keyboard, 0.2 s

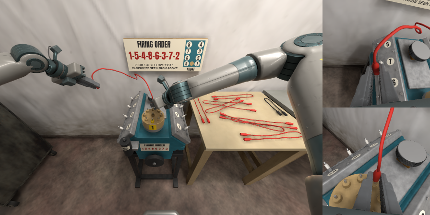R -42 396 494, -44 68 58, 79 -1 61, 15. L -364 302 542, 25 73 63, 94 -35 3, 14. Base. Head 0 40. Camera 575, 0 65 76, 100 0 0

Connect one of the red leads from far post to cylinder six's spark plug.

R> f9 k1 x15 L> x14
